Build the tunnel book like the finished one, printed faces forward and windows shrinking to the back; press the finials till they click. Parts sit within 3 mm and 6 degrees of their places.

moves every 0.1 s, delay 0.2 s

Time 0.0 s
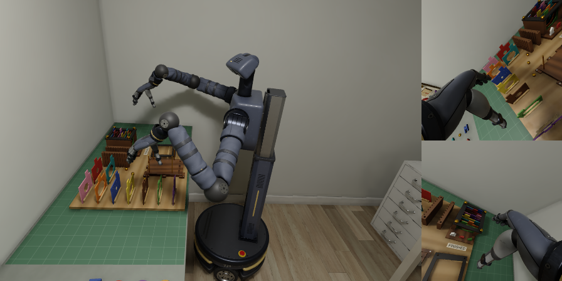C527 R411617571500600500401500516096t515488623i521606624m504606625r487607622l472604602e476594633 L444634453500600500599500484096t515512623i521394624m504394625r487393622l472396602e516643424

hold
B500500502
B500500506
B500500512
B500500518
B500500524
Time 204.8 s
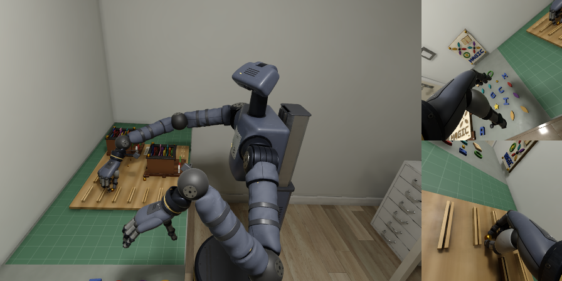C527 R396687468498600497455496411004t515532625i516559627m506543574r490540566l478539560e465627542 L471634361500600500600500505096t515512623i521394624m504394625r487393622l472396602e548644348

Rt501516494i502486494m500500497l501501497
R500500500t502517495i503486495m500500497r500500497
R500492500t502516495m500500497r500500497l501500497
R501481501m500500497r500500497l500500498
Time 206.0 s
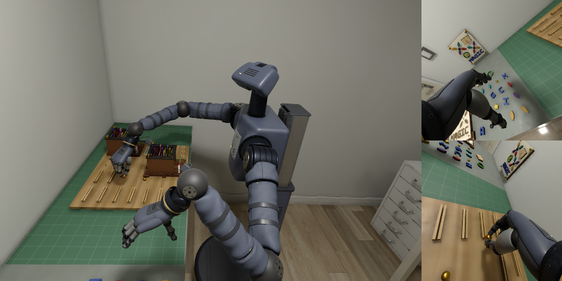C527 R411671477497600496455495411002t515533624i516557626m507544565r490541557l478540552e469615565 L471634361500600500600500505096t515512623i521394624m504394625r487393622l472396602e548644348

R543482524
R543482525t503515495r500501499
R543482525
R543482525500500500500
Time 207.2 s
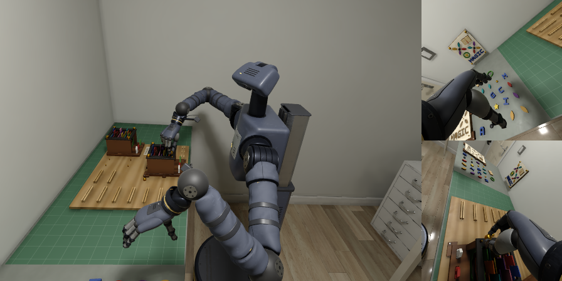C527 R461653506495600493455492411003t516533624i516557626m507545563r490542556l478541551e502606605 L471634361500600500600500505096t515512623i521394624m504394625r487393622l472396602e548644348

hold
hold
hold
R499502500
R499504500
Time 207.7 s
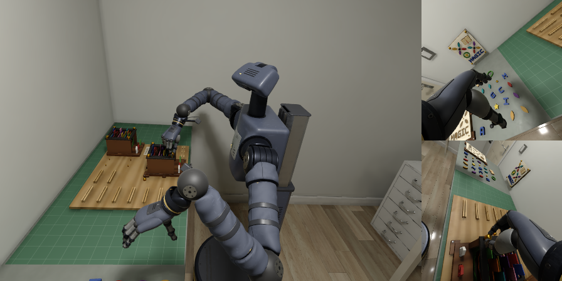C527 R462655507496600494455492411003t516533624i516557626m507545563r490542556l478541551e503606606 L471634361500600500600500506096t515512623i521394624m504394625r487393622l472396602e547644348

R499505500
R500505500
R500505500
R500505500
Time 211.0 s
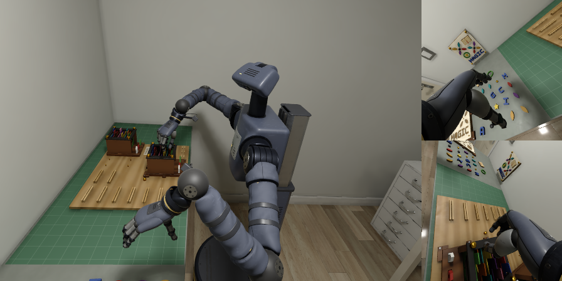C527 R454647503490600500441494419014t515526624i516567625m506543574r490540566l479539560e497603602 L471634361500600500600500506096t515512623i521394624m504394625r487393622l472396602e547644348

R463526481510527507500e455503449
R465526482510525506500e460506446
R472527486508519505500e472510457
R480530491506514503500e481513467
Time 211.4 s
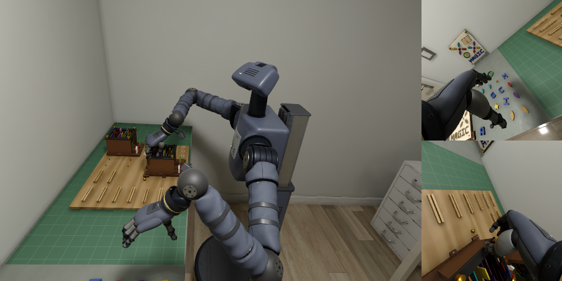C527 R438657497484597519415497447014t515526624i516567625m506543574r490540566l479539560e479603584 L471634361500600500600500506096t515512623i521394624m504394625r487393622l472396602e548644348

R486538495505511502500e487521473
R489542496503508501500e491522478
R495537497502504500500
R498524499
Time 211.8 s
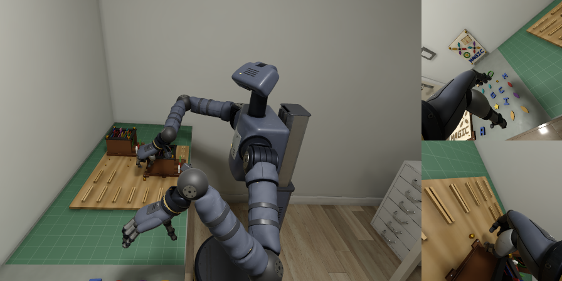C527 R430671493486594530406497465014t515526624i516567625m506543574r490540566l479539560e470609568 L471634361500600500600500506096t515512623i521394624m504394625r487393622l472396602e547643348

R500512500500500501500
hold
hold
R500500500
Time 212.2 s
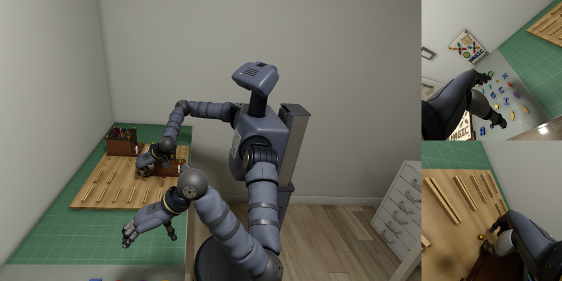C527 R428680492486594531405497468014t515526624i516567625m506543574r490540566l479539560e468615564 L471634361500600500600500505096t515512623i521394624m504394625r487393622l472396602e548644348

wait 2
R500501501t500501500i500501500
R500507501t500502500
R499514500t500506499i500496500m500500499r500500499l500500499
R499516500t500501500i500501500m500501500r500500501l501500500
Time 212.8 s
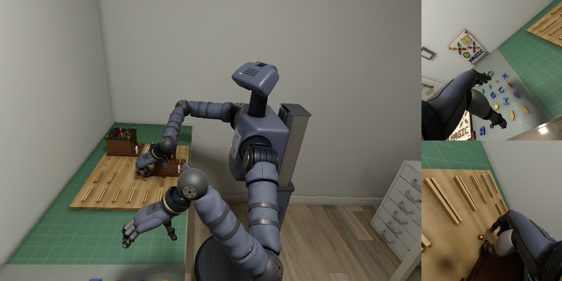C527 R428681493486594531406497467014t515526624i516568625m506543574r490540566l479539560e468616564 L471634361500600500600500505096t515512623i521394624m504394625r487393622l472396602e548644348

R500513500t500505499i500496499m500500499r500500499l500500499
R500507500t500501500i500499500m500500501r500500501l500500501
R500502500t500503501i499498501
Ri499499501
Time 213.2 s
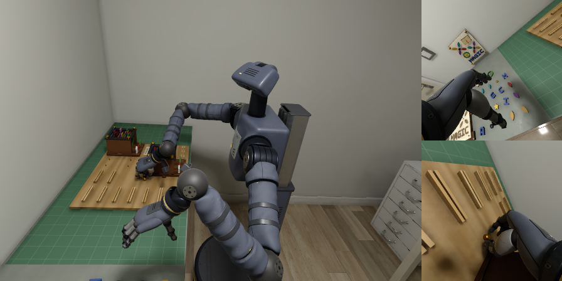C527 R428687493486594531405497468010t515530624i516567625m506544574r490540566l479539559e469619563 L471634361500600500600500506096t515512623i521394624m504394625r487393622l472396602e548644348

Rt500503500i500496500
Rt500505500i501494500l500500499
Rt500506500
Rt500501500i500499500
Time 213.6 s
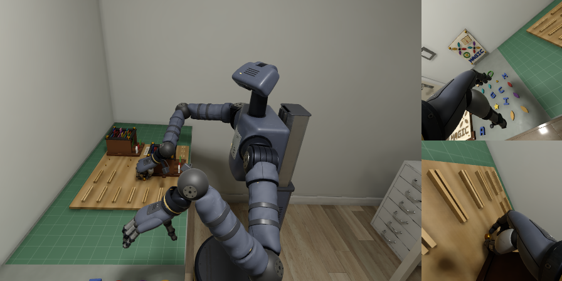C527 R428687492486594531405497467006t515532625i515564626m506543575r490540566l478539560e469620563 L471634361500600500600500506096t515512623i521394624m504394625r487393622l472396602e548644348

Rt501506498i500494498m500500499r500500499
Rt501510496i501489496m500500497r500500497l501500497
Rt501508497i501492497
Rt501506498i501495498m500500497r500500497
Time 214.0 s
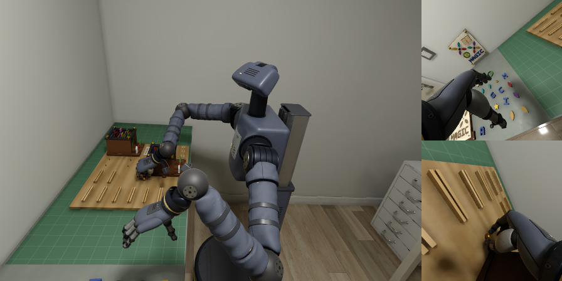C527 R428687492486594531406497467003t515534625i516562626m506543575r490540566l478539559e469620563 L471634361500600500600500505096t515512623i521394624m504394625r487393622l472396602e548644348

Rm500500497r500500497l501501498
Rm500500497r500500497l500500498
Rm500500497r500500497l500500498
hold
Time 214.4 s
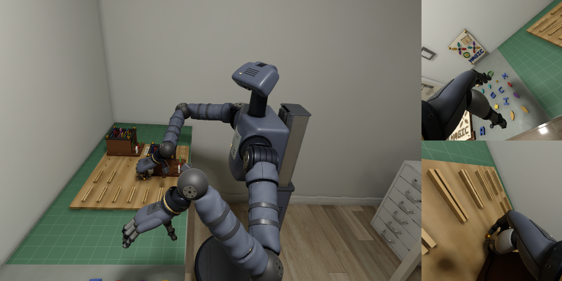C527 R428687493486594531405497467002t515535624i516561625m506544571r490540562l479539556e469620563 L471634361500600500600500505096t515512623i521394624m504394625r487393622l472396602e548644348

Rm500500497r500501498l500501498
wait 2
R500490500m500501499r500501499
R500479500e499486503
R500464500e499478504
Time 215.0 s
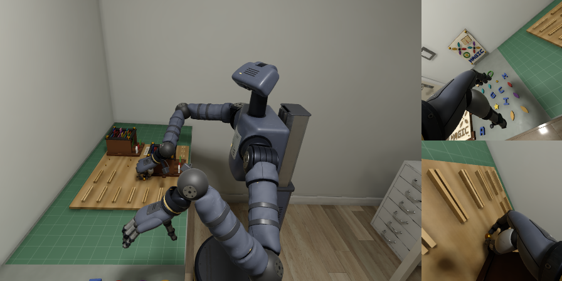C527 R428687493486594531405497467002t515535624i516561625m507544566r490541559l479540553e469620563 L471634361500600500600500505096t515512623i521394624m504394625r487393622l472396602e548644348

R500453500e499474503
R501450502500499500500e501472506
R503454505500497500500
R507461510500494500500
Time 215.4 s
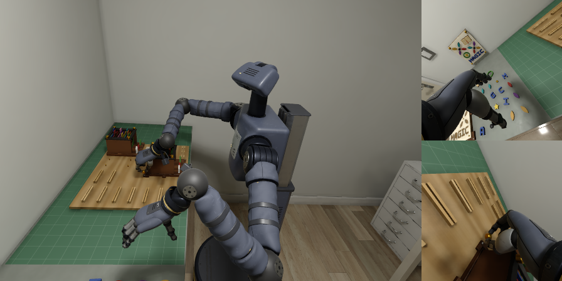C527 R428673493486594531406497467003t515535624i516561625m507545566r490541558l479540553e468611565 L471634361500600500600500505096t515512623i521394624m504394625r487393622l472396602e547644348

R513471516501490499500
R515481521501487500500
R517490524500485500500
R519494526500483500500l500501500
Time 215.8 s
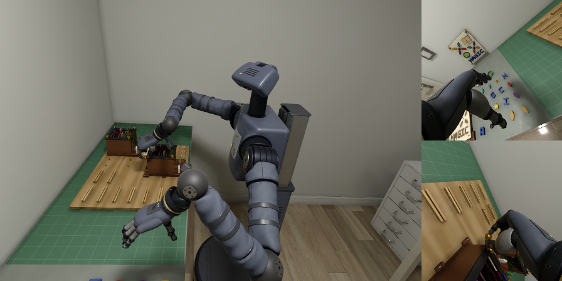C527 R431656497483594530409497459003t515535624i516561625m507545566r490541558l479540553e472602573 L471634361500600500600500505096t515512623i521394624m504394625r487393622l472396602e548644349

R520495528500482500500e535496542
R521497529500482500500
R521498529500482500500m500500499r499501499
R520499529500482500500
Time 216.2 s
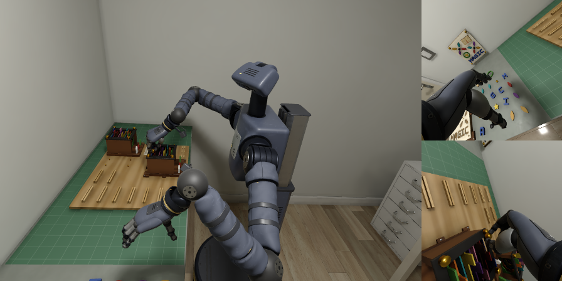C527 R439652508475594525422497437003t515535624i516561625m507545566r490542558l478541553e485601591 L471634361500600500600500505096t515512623i521394624m504394625r487393622l472396602e547644348

R520500529500482500500t501507498i501493498
R521500529501481499500t501505499i500495499
R520499529501481500500t501506498i500494498
R520499529500482500500
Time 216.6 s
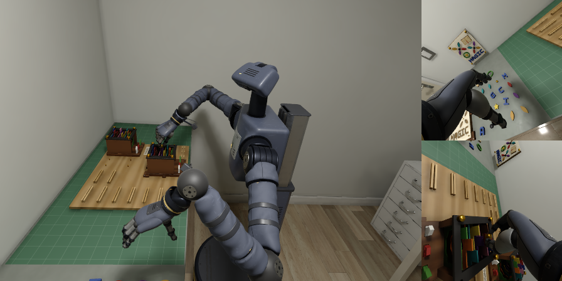C527 R448652520469593518442496418003t515535624i516561625m507545565r490542558l478541553e505603607 L471634361500600500600500505096t515512623i521394624m504394625r487393622l472396602e547644348

R519499528500482500500t501508498i501492498l500500499
R516499525500484500500t501509497i501491498m500500499r500500499
R513502520500487500500t501511497i502490497r500501499
R509508512500491500500t501509497i502491497m500500498r500501499
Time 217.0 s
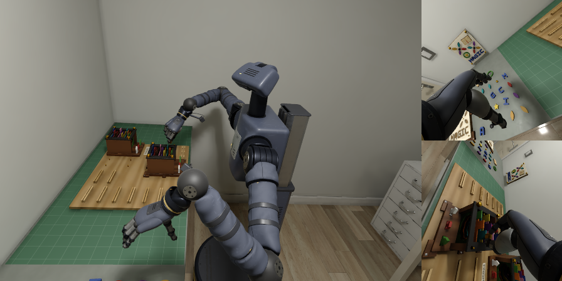C527 R456651533465593509467497406002t515535624i516561625m507545565r489542558l478541553e527606615 L471634361500600500600500505096t515512623i521394624m504394625r487393622l472396602e547644348

R505512506t501505499i501495499m500500499
R502509503501499500500t500505499m500500501l501500500
Rr500499501
Ri500494498l501500501
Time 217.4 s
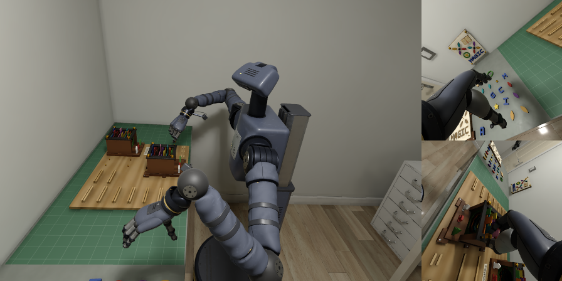C527 R461654539464593504480496402002t515535624i516561625m507545563r490543557l478541552e536608617 L471634361500600500600500505096t515512623i521394624m504394625r487393622l472396602e547644348

hold
hold
R499501500
R499503500
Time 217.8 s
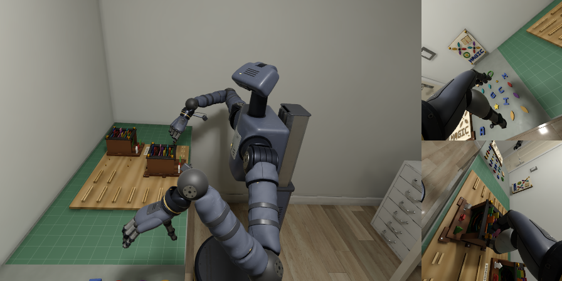C527 R461655539463593504480497402003t515535624i515561625m507545564r490542558l479541552e536608617 L471634361500600500600500505096t515512623i521394624m504394625r487393622l472396602e547644348

R499505500
R499506500
R500505500
R501505500
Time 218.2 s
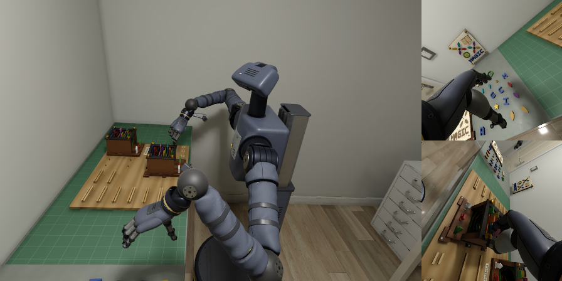C527 R460656539464593504480497402003t515535624i515561625m507545564r490542558l478541553e536608617 L471634361500600500600500505096t515512623i521394624m504394625r487393622l472396602e547644348

R501504500
R500502500
hold
hold
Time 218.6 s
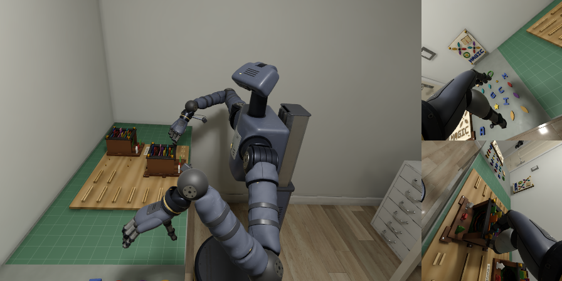C527 R460658539463593504480497402003t515535624i515561625m507545564r490542558l478541553e536608617 L471634361500600500600500506096t515512623i521394624m504394625r487393622l472396602e547644348

Rt501505499i501495499m500500501
Rt500502499i500498499
Rt500499500i500501500m500500499
Rt500498500i500502500m500500499
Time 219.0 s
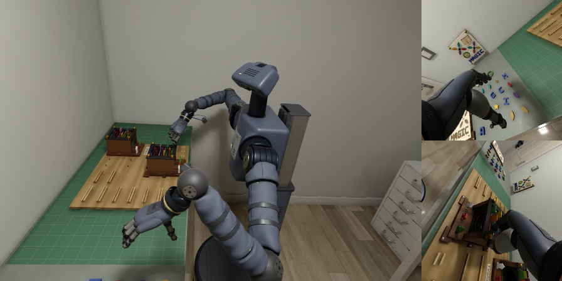C527 R460658539464593504480497402003t515535624i515561625m507545565r490542558l478541553e535608617 L471634361500600500600500506096t515512623i521394624m504394625r487393622l472396602e547644348

Rt500497500i500503500
Rt500496500i500504500
Rt500495500m500500501
Rt500496500i499501500m500499505r500500503l500499502
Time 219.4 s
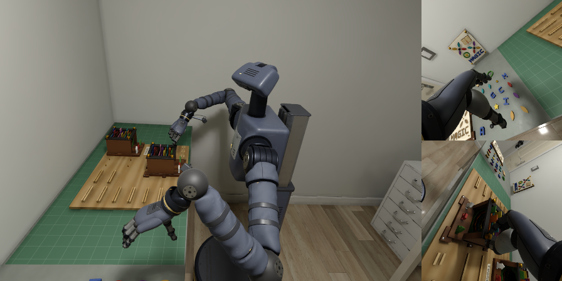C527 R460658539463593504480497402006t515533624i515564625m507545564r490542558l478541553e536608617 L471634361500600500600500505096t515512623i521394624m504394625r487393622l472396602e547644348

Rt500497500m500500506r500500504l501497503
Rr500499503l501498503
Rm499501504r500500502l501499503
Rr500500502l500500502
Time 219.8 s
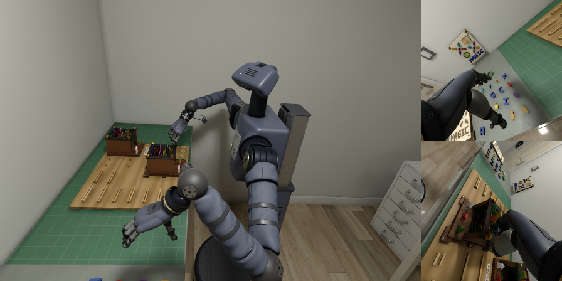C527 R460658539463593504480497402012t515528624i515567625m507544568r490542560l478540554e536608617 L471634361500600500600500505096t515512623i521394624m504394625r487393622l472396602e547644348

Rr500500502l500500502
Rm500500502r500500502l500500502
R500493500r500500502
R500485500l500500502
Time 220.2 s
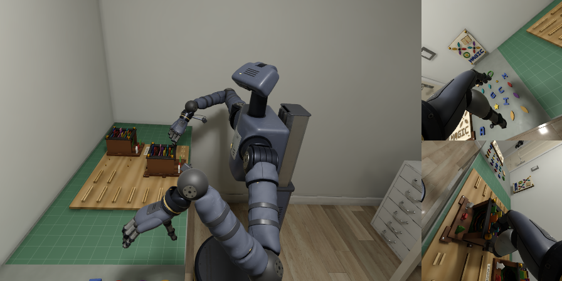C527 R460658539463593504480497402013t514528624i515566625m506545572r490542563l479539558e536608617 L471634361500600500600500505096t515512623i521394624m504394625r487393622l472396602e547644348

R500482500m500499501r500499501
R500482500r500499501
R500488500
Rr500499501
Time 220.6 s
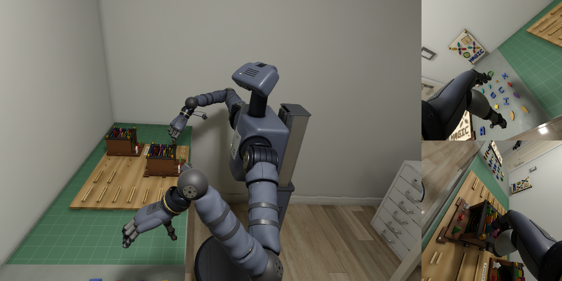C527 R460652539463593504480497402012t515528624i515566625m506544574r490541565l478539560e536608617 L471634361500600500600500505096t515512623i521394624m504394625r487393622l472396602e547644348

hold
hold
Rt502501500i500503500m500500501
Rt522508499i500515501m499501512r500499503
Rt544529488i500545494m498521541r499503524l501499509
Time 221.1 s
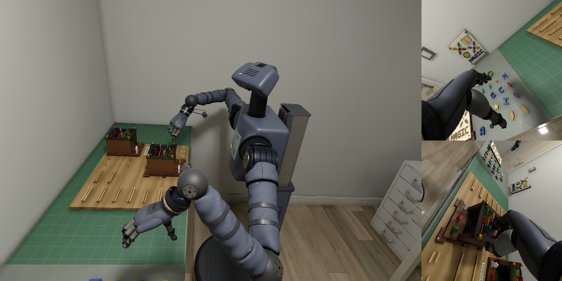C527 R460650539463593504480497402012t515528624i515566625m506543574r490540566l478539560e536607617 L471634361500600500600500505096t515512623i521394624m504394625r487393622l472396602e547644348

Rt549547472i507561482m496570548r495537552l494517537
Rt528558459i509554475m498602518r493590538l484557541
Rt500551459i509531481m500584490r494596508l479581515
Rt486532475i506512491m502540480l485563492
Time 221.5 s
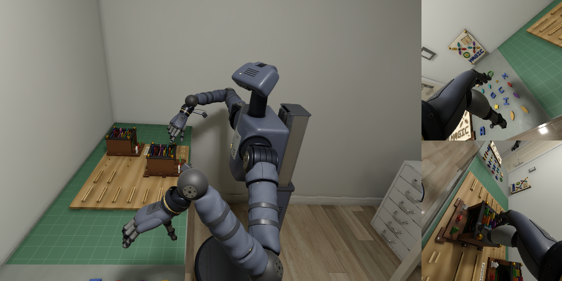C527 R460650539463593504480497402025t566562607i518619616m503585626r488556609l478544586e536607617 L471634361500600500600500505096t515512623i521394624m504394625r487393622l472396602e547644348

Rt493511490i503501500m501509492l496530483
Rt499495504i496482514m500486509r500499500
Rt497480512i491452525m499441517r501466516l502488508
Rt484467513i491424521m501406490r505418504l509447513
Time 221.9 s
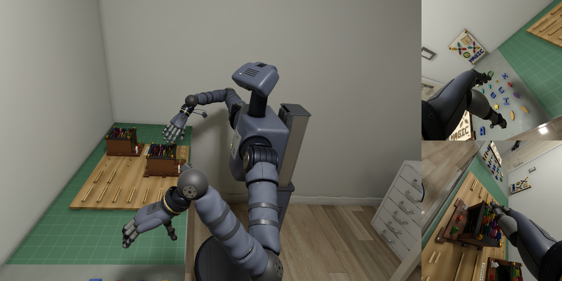C527 R460650539463593504480497402026t560601575i526638603m504647608r483639603l459619589e535607617 L471634361500600500600500505096t515512623i521394624m504394625r487393622l472396602e547644348

Rt471458504i497426507m502417457r506412469l516423487
Rt468461493i501455498m501457456r505441451l515438461
Rt479475493i501485497m501489472r502481460l512473463
Rt489488495i500497499r501497483
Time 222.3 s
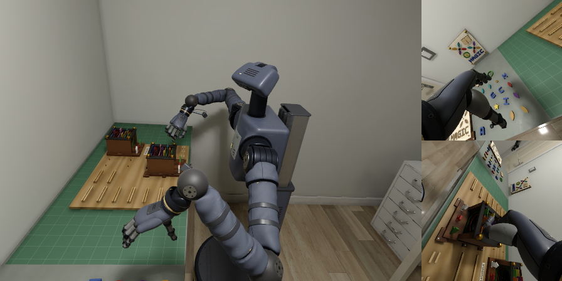C527 R460650539463593504480497402000t538564588i517556627m505548591r489548595l469550592e536607617 L471634361500600500600500505096t515512623i521394624m504394625r487393622l472396602e547644348

Rt496498497m500499495r501499494l501499494
R500500500499499499500t498499499i500498499r500500497l500500496
R500500501497499497500t498499499i500499500m500500499
R499500502495499494500
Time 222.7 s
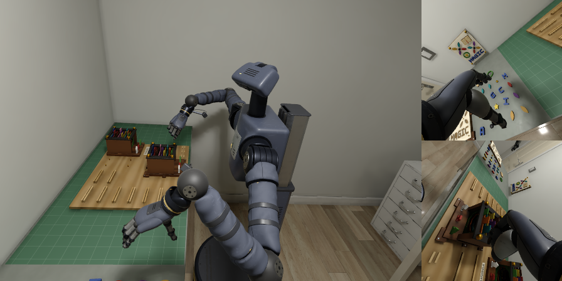C527 R460650539464593504481497402000t523545582i517549625m506544575r490540567l478538562e536607617 L471634361500600500600500505096t515512623i521394624m504394625r487393622l472396602e547644348

R498500503492498491500l500501499
R497499503489497490500
R497500504488498489500
R498500504488499489500
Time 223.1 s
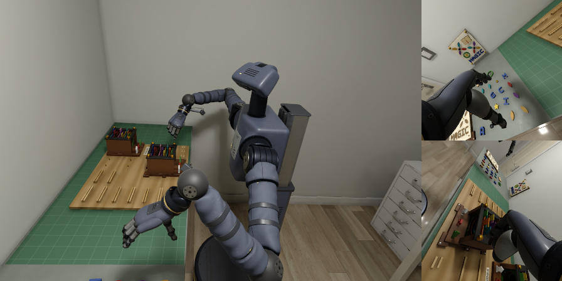C527 R460650539474596494482489402000t521545581i517548625m506544574r490540566l478539560e535607617 L471634361500600500600500506096t515512623i521394624m504394625r487393622l472396602e547644348

R497500504488499489500
R498503503490499491500
R499511502493500494500
R499517501497500497500
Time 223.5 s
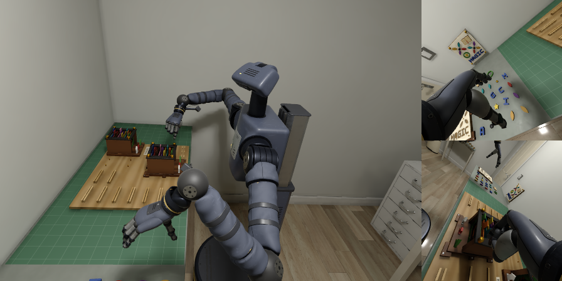C527 R459650540490597476481474405000t521545581i517548625m506544574r490540566l478539559e533607617 L471634361500600500600500506096t515512623i521394624m504394625r487393622l472396602e547644348

R500519500499500499500
R500517500
R501517501
R501520501
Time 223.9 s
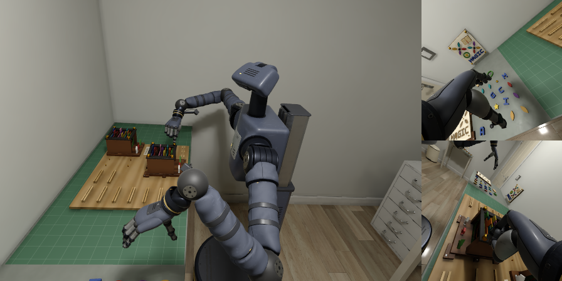C527 R459656540494595471480470407000t521545581i517548625m506544574r490540566l478539559e531608616 L471634361500600500600500505096t515512623i521394624m504394625r487393622l472396602e547644348

hold
hold
hold
hold
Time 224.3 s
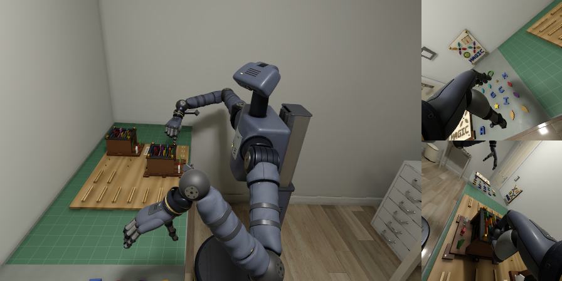C527 R459656540492595470480469407000t521545581i517548625m506544574r490540566l478539559e532608616 L471634360500600500600500505096t515512623i521394624m504394625r487393622l472396602e548644349

R500512500
R500503500
R496494499
R491487499
R479487498e480493496 Le501499500
